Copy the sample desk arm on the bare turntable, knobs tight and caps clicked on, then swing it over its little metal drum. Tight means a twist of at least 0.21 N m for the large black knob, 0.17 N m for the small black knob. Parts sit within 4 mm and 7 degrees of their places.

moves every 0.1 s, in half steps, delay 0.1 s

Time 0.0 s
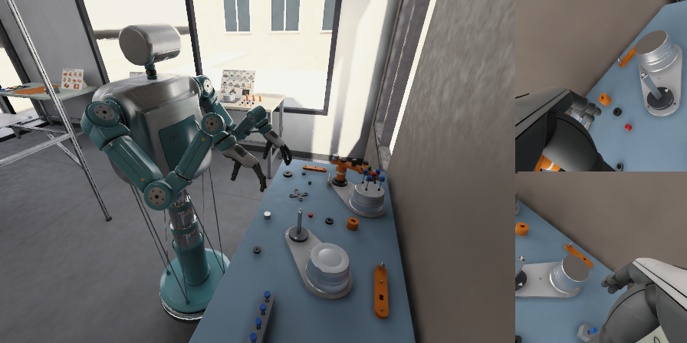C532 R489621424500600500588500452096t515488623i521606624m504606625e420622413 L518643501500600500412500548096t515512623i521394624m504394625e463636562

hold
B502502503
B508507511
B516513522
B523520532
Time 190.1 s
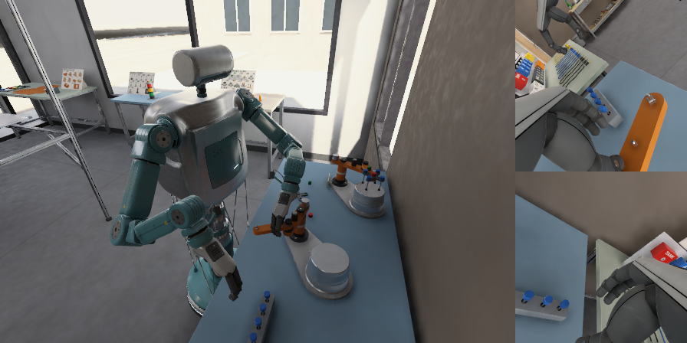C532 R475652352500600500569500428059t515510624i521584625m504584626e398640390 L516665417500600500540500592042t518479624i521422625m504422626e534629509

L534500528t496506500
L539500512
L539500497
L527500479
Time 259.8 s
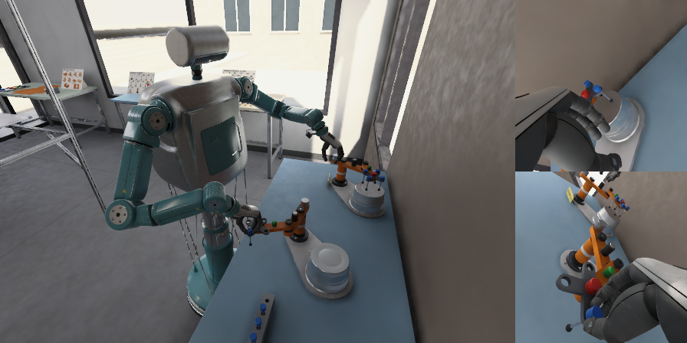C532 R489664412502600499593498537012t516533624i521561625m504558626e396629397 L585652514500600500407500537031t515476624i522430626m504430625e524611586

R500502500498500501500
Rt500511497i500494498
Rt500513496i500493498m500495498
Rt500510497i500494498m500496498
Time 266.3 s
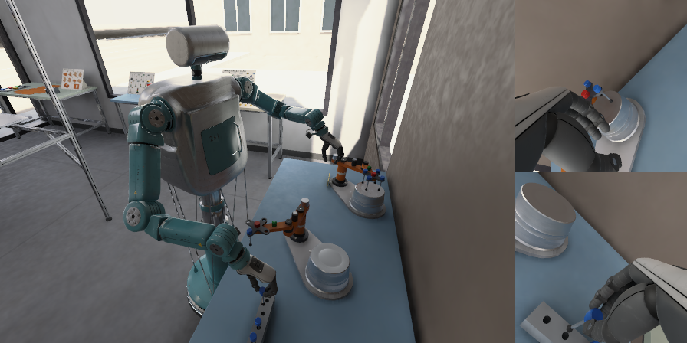C532 R499675364501600499596499470012t515530624i522558625m504557625e409631397 L585652514500600500407500537031t515476624i522430626m504430625e524611586

R507408556500488500500t501513496i499492497m500496498e502494492
R506410562500486500500
R506414566500484500500
R508420572498482501500
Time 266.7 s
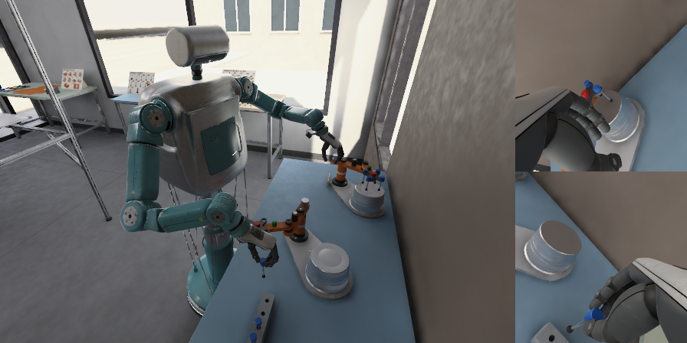C532 R500656376501600498598499479012t515531624i521558625m504557625e409629394 L585652514500600500407500537031t515476624i522430626m504430625e524612586

R509428581498480501500
R510442590500478500500
R510458597500478500500
R509484603499476498500
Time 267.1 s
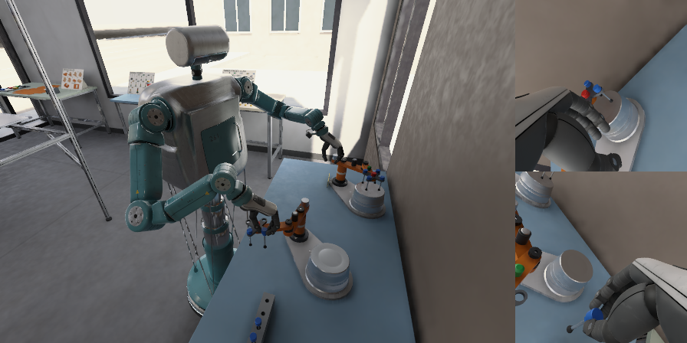C532 R502643391501600497600498492012t515531624i521558625m504557625e413628393 L585652514500600500407500537031t515476624i522430626m504430625e524611586

R510508600499476498500
R507528578500480500500
R504532553500488500500
R504522527500494500500t501510497
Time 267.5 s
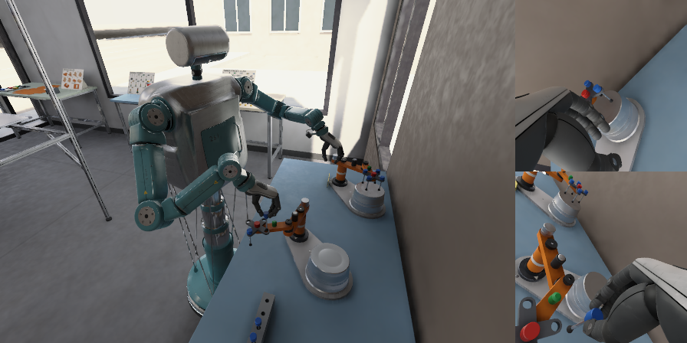C532 R504643411502600496600498508012t515531624i521558625m504557625e418631397 L585652514500600500407500537031t515476624i522430626m504430625e524611586

R501508509t500508498i499494498m501497499
hold
hold
Rt501509498
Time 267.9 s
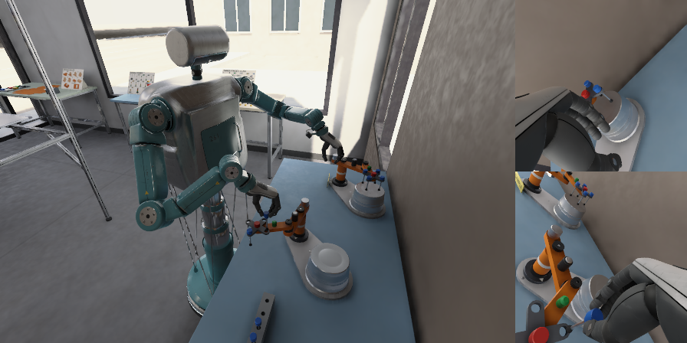C532 R504646414503600496599498511013t515530624i521558625m504557625e417632399 L585652514500600500407500537031t515476624i522430626m504430625e524611586

R500502500
R500508500505500504500
R499516498509500506500
R499524498
R499532498
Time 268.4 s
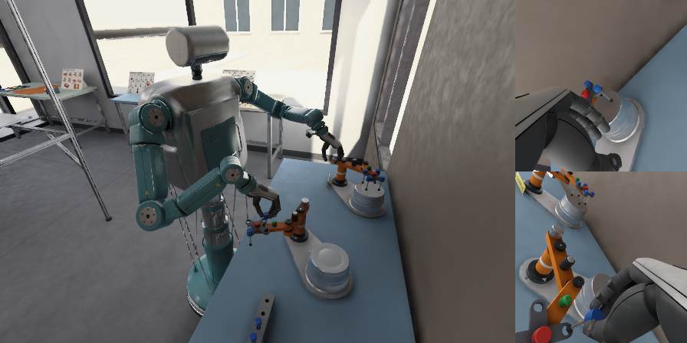C532 R504648414500600499599500511013t515530624i521558625m504557625e417632399 L585652514500600500407500537031t515476624i522430626m504430625e524611586

R500544500
R498552501
R500552500
R500544500
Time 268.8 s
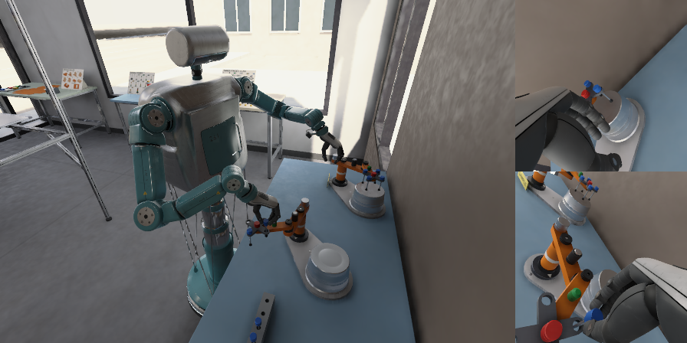C532 R504655414500600500599500511013t515530624i521558625m504557625e414634401 L585652514500600500407500537031t515476624i522430626m504430625e524611586

R501534502
R500524500
R500512500
hold
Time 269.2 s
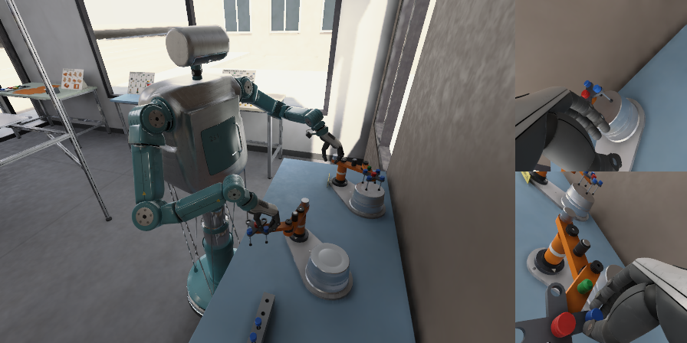C532 R504664414500600500599500511013t515530624i521558625m504557625e412635403 L585652514500600500407500537031t515476624i522430626m504430625e524611586

hold
Rt501505499i500497499m500498499
R500500500t500499500i500499500m500499500
Ri500501500m500501500
R499496498t500498500i500502500m500502500
R498478497t500498500i500503500m500503500
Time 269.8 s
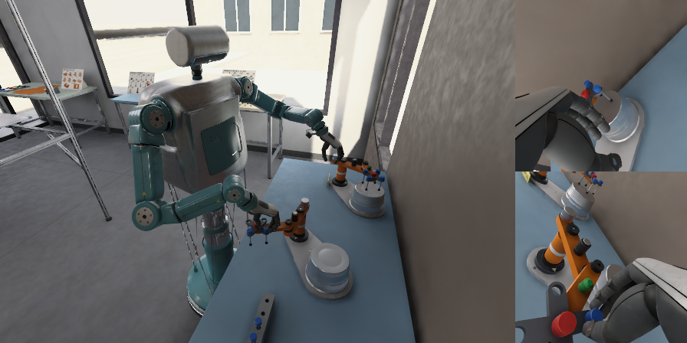C532 R504664414500600500599500511015t515529624i521559625m504557626e411635403 L585652514500600500407500537031t515476624i522430626m504430625e524611586

R499462488t500497500i500503500m500503500
R496480459500504500500t500493500i500509500m500511500
R490510429500506500500t500490500i500513500m500514500e483488482
R487530410500508500500t501494500
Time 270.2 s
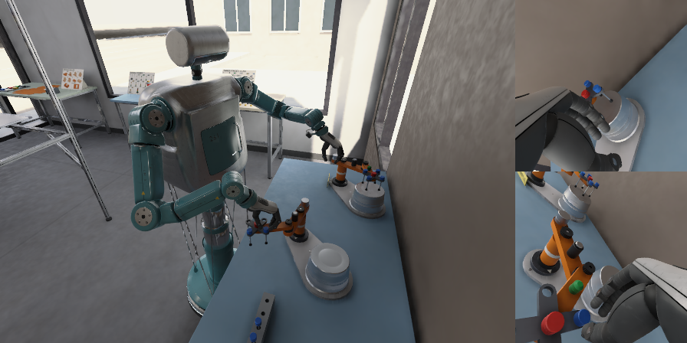C532 R504660411500600500600500510023t515525624i521563625m504562626e412633400 L585652514500600500407500537031t515476624i522430626m504430625e524611586

R485536404500508500500
R487538402500508500500
R487540402500508500500
R488538404499508498500
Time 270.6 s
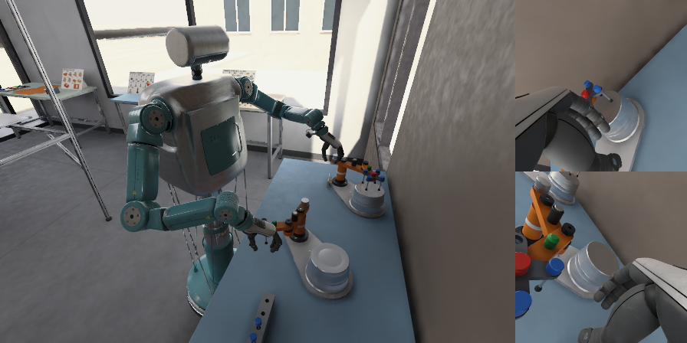C532 R501666394500600500600500505040t515519624i521574625m504574626e407630396 L585652514500600500407500537031t515476624i522430626m504430625e524611586

R487538402497508499500
R488538404498506501500
R488538404500508500500
R488538404499508498500
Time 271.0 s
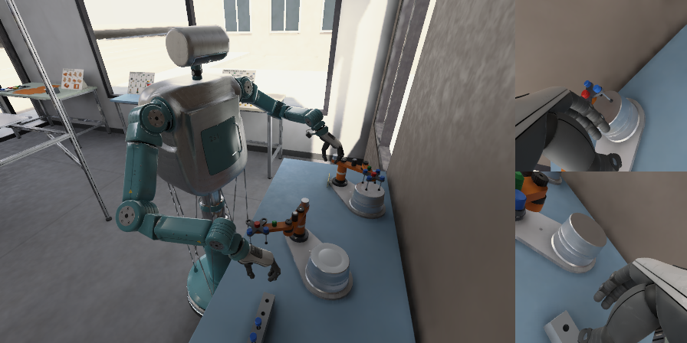C532 R498674373500600500600500500040t515519624i521574625m504574626e407627392 L585652514500600500407500537031t515476624i522430626m504430625e524611586

R487538410499508498500
R490538432
R494534456498504501500
R497522478
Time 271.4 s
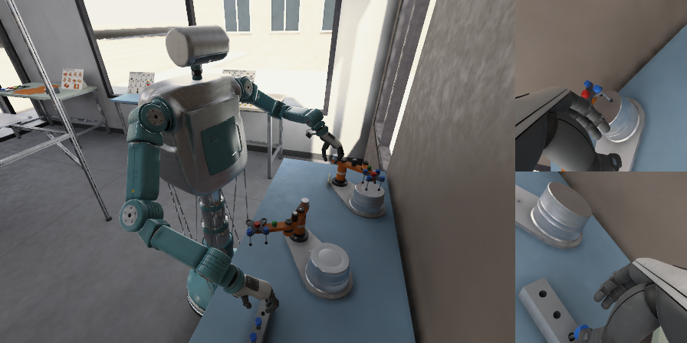C532 R496683352501600501600499494040t515519624i521574625m504574626e412625390 L585652514500600500407500537031t515476624i522430626m504430625e524611586

hold
hold
hold
R500514500t500506500i500495500m500494500
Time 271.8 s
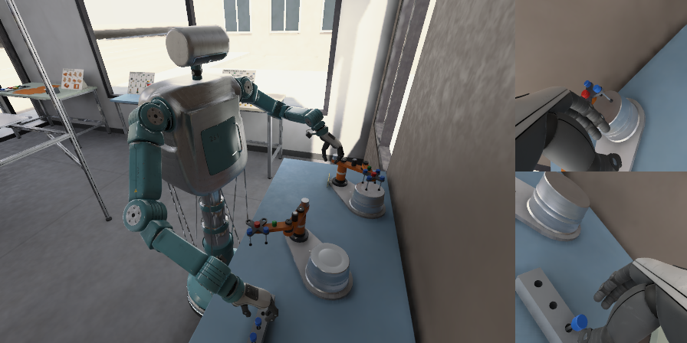C532 R495686350500600500600500493040t515519624i521574625m504574626e414625389 L585652514500600500407500537031t515476624i522430626m504430625e524611586

R500526500
R500534500i500495500m500494500
R500534500t500504500i500495500m500494500
R500530500t500504500i500495500m500494500
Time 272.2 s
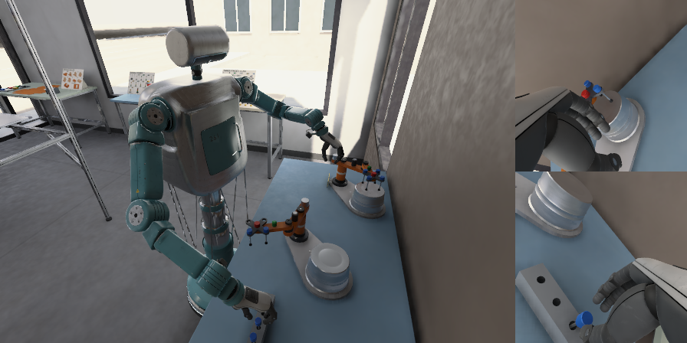C532 R495690349500600500600500493030t516524624i521570625m504568626e416625390 L585652514500600500407500537031t515476624i522430626m504430625e524612586

R500520500t500504500i500495500m500494500
R501510502t500505500i500495500m500494500
Rt499505500i500495500m500494500
Rt499505500i500495500m500494500
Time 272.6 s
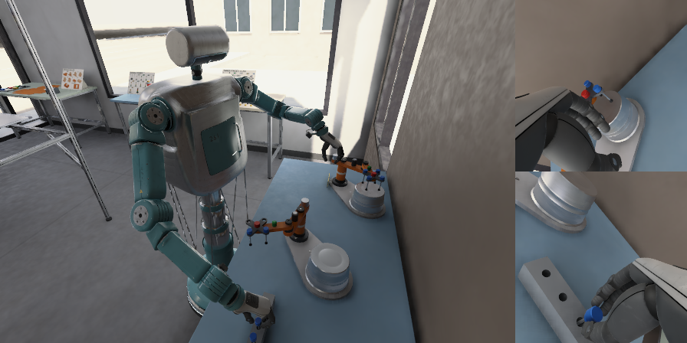C532 R495695350500600500600500493019t516529625i521564625m504561626e418626392 L585652514500600500407500537031t515476624i522430626m504430625e524612586

Rt499500500i500495500
Rt500503499i500498499m500498499
Rt501509497i500497498m500497498
Rt502515496i500495498m500497498
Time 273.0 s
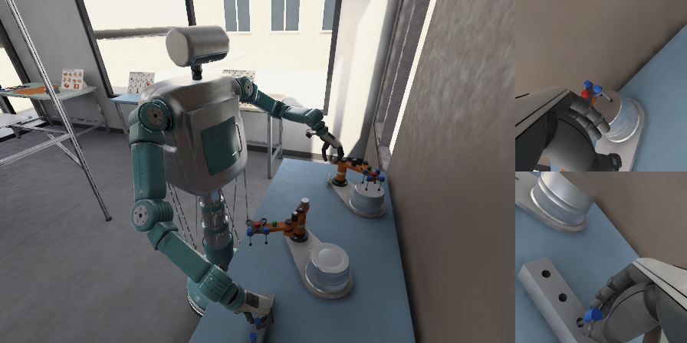C532 R495695350500600500600500493014t515529625i521559626m504557626e418626392 L585652514500600500407500537031t515476624i522430626m504430625e524611586

Rt501515496i500493498m500496498
R500496500m500495498
R500474500i499491497m500494497
R500450500t500508498i499494498m500495498
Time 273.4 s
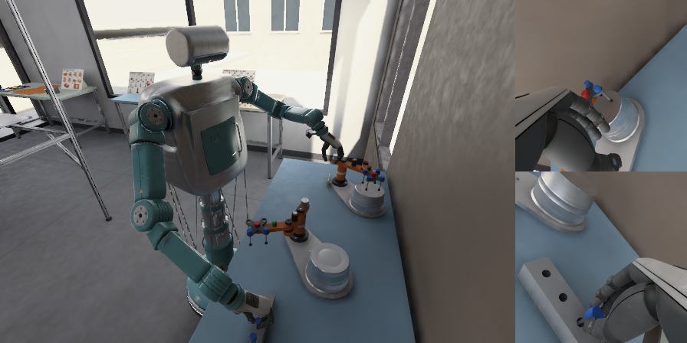C532 R495695350500600500600500493012t516532624i522560625m504558626e418626391 L585652514500600500407500537031t515476624i522430626m504430625e524612586

R502434506500498500500
R501426516500492500500m501496498
R504416534500484500500
R505410550500478500500t500511497i500493498
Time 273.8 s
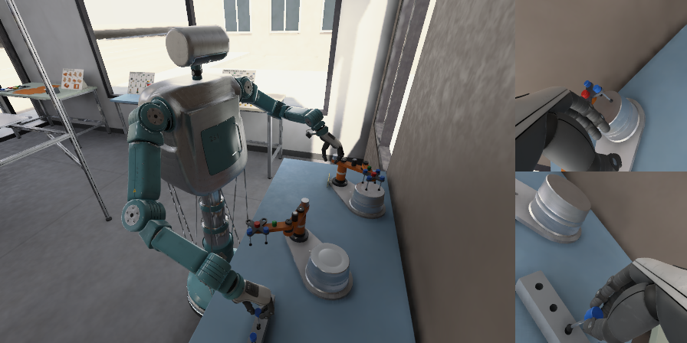C532 R495684351500600499600500494012t516532624i521560625m503557626e412624389 L585652514500600500407500537031t515476624i522430626m504430625e524611586

R504408560501474502500t500512496
R503410565503472501500t500513496i499492497m500495498
R506412569503468501500
R508414572501466502500
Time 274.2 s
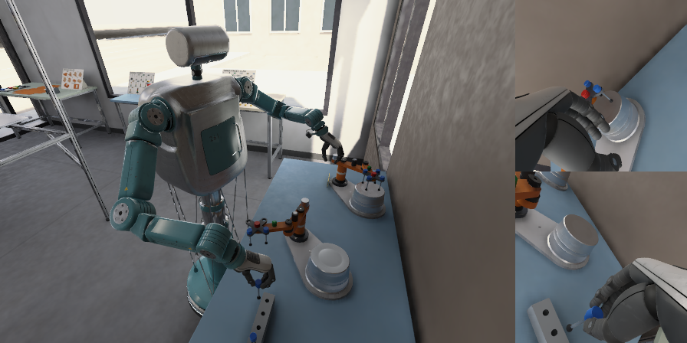C532 R496663363500600499599500513012t515532624i522560625m504558626e408620385 L585652514500600500407500537031t515476624i522430626m504430625e524611586

R508418576500464500500
R509424584500464500500
R507432589501460502500
R509442595501458502500
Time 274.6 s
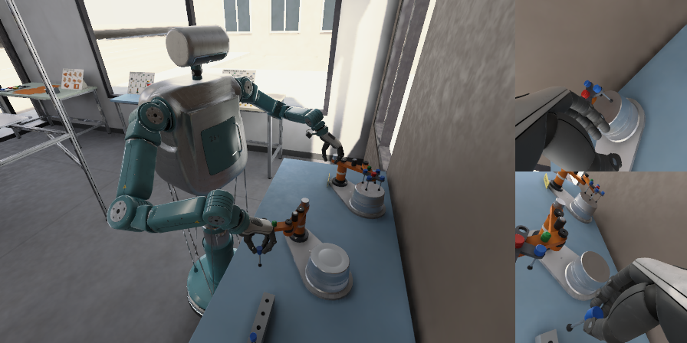C532 R498646379500600498593501537012t515532624i521560625m504558626e410617382 L585652514500600500407500537031t515476624i522430626m504430625e524612586

R511454601503454501500
R510468607502452499500
R509488610500452500500
R509508610500452500500t500511497
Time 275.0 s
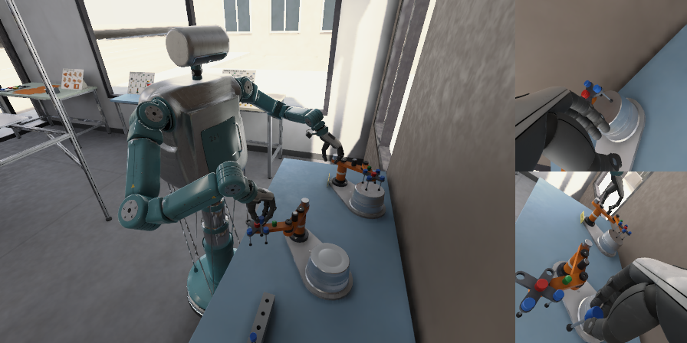C532 R499636400500600498576501565012t515532624i521560625m504558626e418616382 L585652514500600500407500537031t515476624i522430626m504430625e524612586

R510526607501452502500t500508497i500494498m501496498
R509540598500456500500
R507546575500466500500e529528536
R503542551502478499500
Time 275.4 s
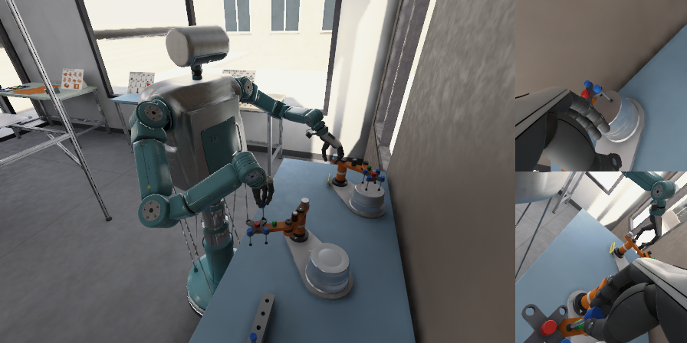C532 R501639420500600498553502585012t515532624i521560625m504558625e429620388 L585652514500600500407500537031t515476624i522430626m504430625e524612586

R501526526502490499500t500510498
hold
hold
hold
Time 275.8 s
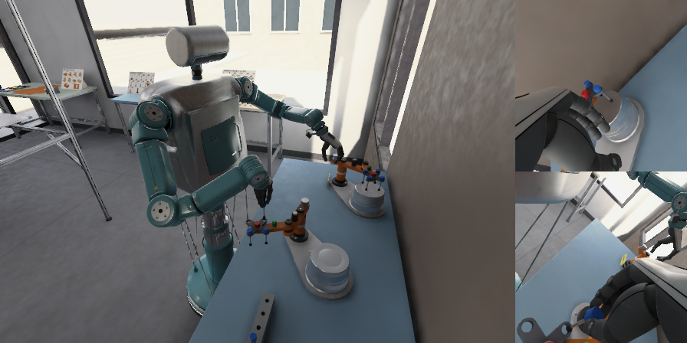C532 R502646429501600498541501591012t515531624i521560625m504558625e431623392 L585652514500600500407500537031t515476624i522430626m504430625e524611586

R501512497503500501500
R501522497506500501500
R501530497
R501532497
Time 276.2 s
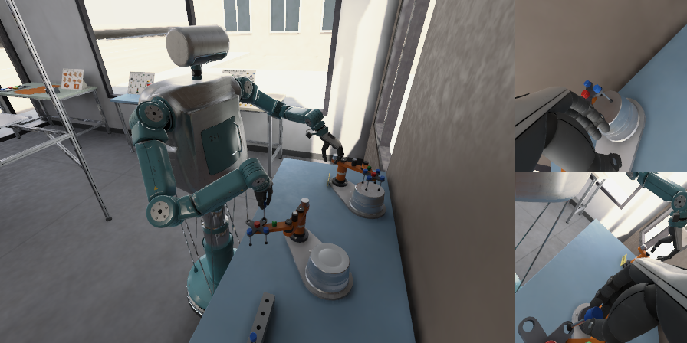C532 R502649429501600500541500591012t515532624i521560625m504558625e430624392 L585652514500600500407500537031t515476624i522430626m504430625e524611586

R499544498
R500552500
R500548500
R500540500
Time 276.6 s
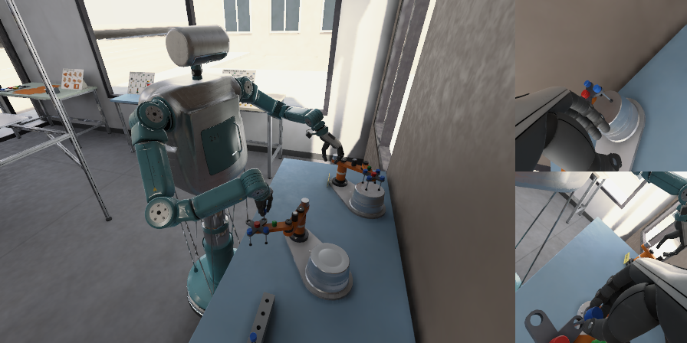C532 R502656429501600501541499591012t515532624i521560625m504558625e427626394 L585652514500600500407500537031t515476624i522430626m504430625e524611586

R500530500
R500524500
hold
R500504500
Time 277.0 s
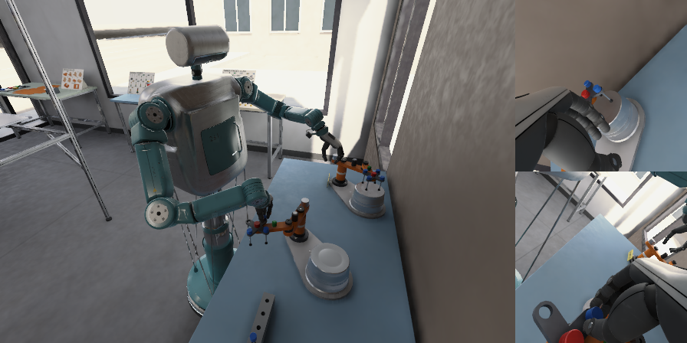C532 R502664429501600501541499591012t515532624i521560625m504558625e426628395 L585652514500600500407500537031t515476624i522430626m504430625e524611586

Rt501512496i499494498
Rt501513496i499493498m500495498
Rt501510497i500494498m500496498
Rt500503499i500498499m500499499
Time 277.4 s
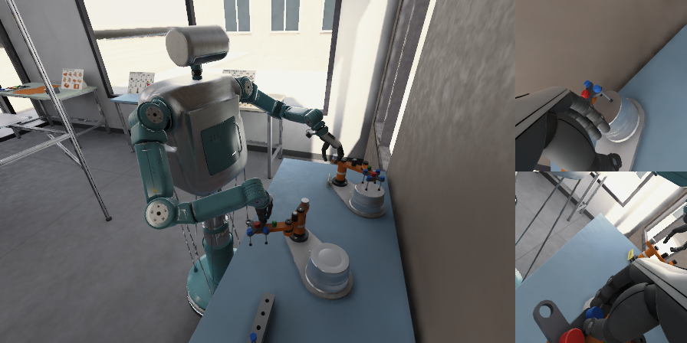C532 R502664429501600500541499591012t516532624i521560625m504558625e426628395 L585652514500600500407500537031t515476624i522430626m504430625e524611586

R500502500t500499500i501500500m500501500
Rt500498500i500501500m500501500
R500500500t500498500i500502500m500502500 L500500500
R500488500t500497500i499502500m500502500
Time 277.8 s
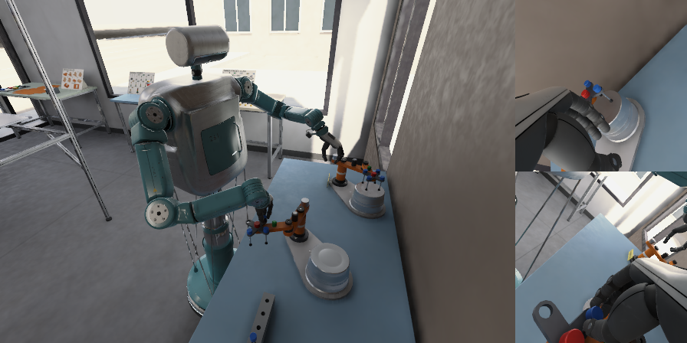C532 R502664429501600500541499591014t515531624i522561625m504559626e426628395 L585652514500600500407500537031t515476624i522430626m504430625e524611586

R500476500t500493501i500506500m500508500
R500468500t500494500i500506500m500509500
R500470500t500497500
R500482500m500503500
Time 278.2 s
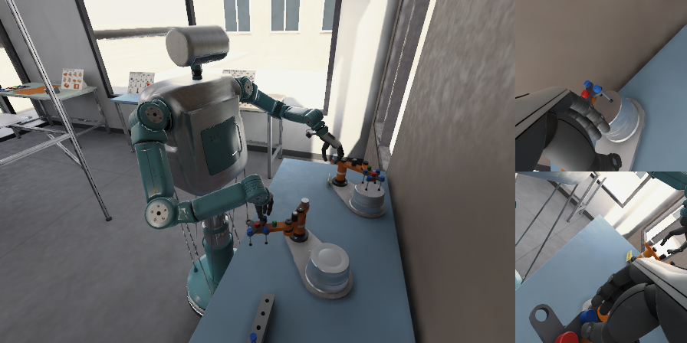C532 R502660429501600500541499591026t515525624i521567625m504566625e427627394 L585652514500600500407500537031t515476624i522430626m504430625e524611586

hold
hold
R498492475501510502500t500497500i500503500m500503500
R494484448501524502500t500494500i500506500m500506500
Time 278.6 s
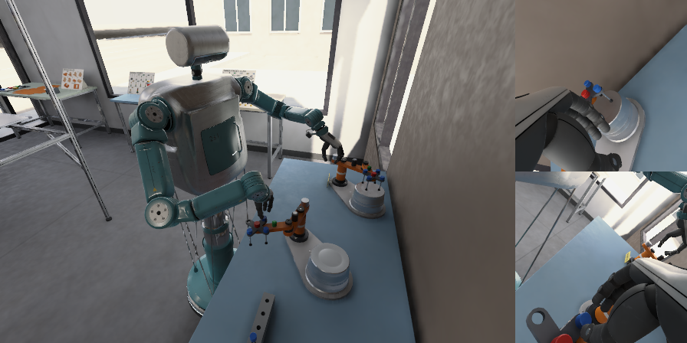C532 R502658429501600500541499591029t515525624i521569625m504569625e427626394 L585652514500600500407500537031t515476624i522430626m504430625e524611586

R490478422500536500500t500495500m500505500
R489480406500544500500
R488484397500548500500
R488492397498550501500
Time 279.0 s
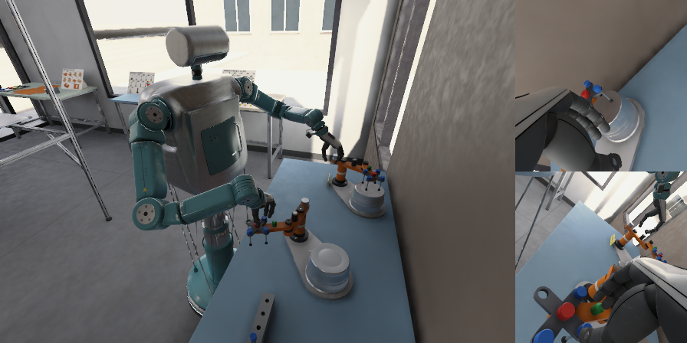C532 R500654414500600501561499579039t515520624i521574625m504574626e420624389 L585652514500600500407500537031t515476624i522430626m504430625e524611586

R490500396498550501500
R490510396500550500500
R488518397500548500500
R486526398500548500500
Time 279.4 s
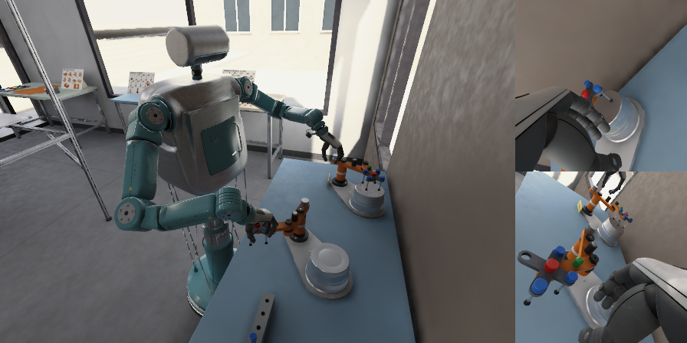C532 R498654392500600501585499552040t515520624i521574625m504574626e410620385 L585652514500600500407500537031t515476624i522430626m504430625e524611586

R489534401498548501500
R490540403497546499500e488508508
R490546407497544499500
R490552410500542500500
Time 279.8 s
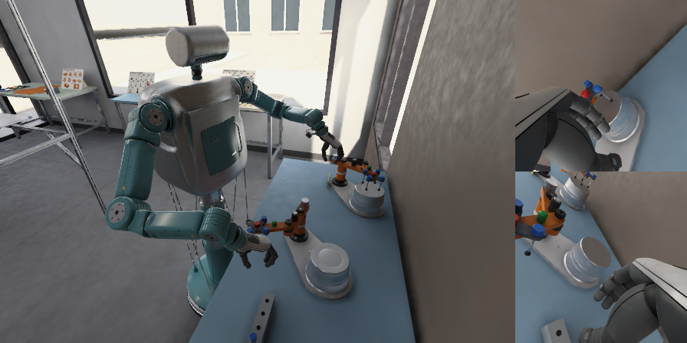C532 R495661371500600501598500520040t515520624i521574625m504574626e405620386 L585652514500600500407500537031t515476624i522430626m504430625e524611586

R491558412500542500500
R490562415498542501500
R492564421497540499500
R494564427497536499500
